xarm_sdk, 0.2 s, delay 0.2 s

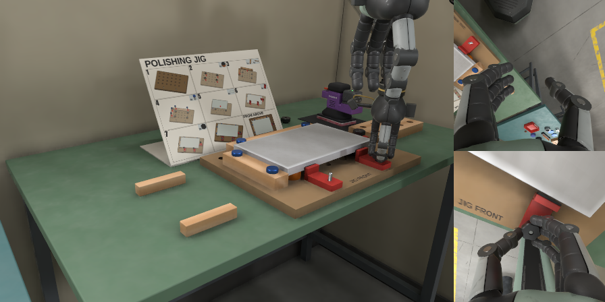R 293 -70 59, 1 0 -100, -17 -98 0, 25, tips 0 -19 144, 23 10 144, 0 24 147, -23 10 144. L 382 334 304, 0 0 -100, -19 98 0, 54, tips 0 37 145, 23 -35 146, 0 -35 146, -23 -35 146. Base. Camera 475 886 405, 20 -91 -36, -98 -22 0
right.set_servo_cartesian([293.1, -70.3, 58.9, 179.8, -0.4, -9.9])
right.set_gripper_position(168)
right.move_thumb(0.0, -18.9, 144.4)
right.move_index(23.0, 10.3, 144.1)
right.move_middle(0.0, 23.8, 147.3)
right.move_ring(-23.0, 10.0, 144.2)
left.set_servo_cartesian([381.6, 333.6, 303.7, -179.9, 0.0, -169.1])
left.set_gripper_position(361)
left.move_thumb(0.0, 36.6, 144.6)
left.move_index(23.0, -35.3, 146.2)
left.move_middle(0.0, -34.7, 146.2)
left.move_ring(-23.0, -34.8, 146.3)
base.move(0.0, 0.0, 0.0)

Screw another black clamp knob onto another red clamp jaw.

right.set_servo_cartesian([291.2, -72.2, 58.8, 180.1, -0.3, -57.2])
right.set_gripper_position(63)
right.move_thumb(0.0, 6.2, 132.4)
right.move_index(23.0, 4.0, 142.0)
right.move_middle(0.0, 2.1, 140.2)
right.move_ring(-23.0, 4.4, 142.0)
left.set_servo_cartesian([381.3, 333.3, 303.9, -179.9, 0.1, -169.1])
left.set_gripper_position(367)
left.move_thumb(0.0, 37.3, 144.6)
left.move_index(23.0, -36.0, 146.2)
left.move_middle(0.0, -34.2, 146.3)
left.move_ring(-23.0, -35.2, 146.4)
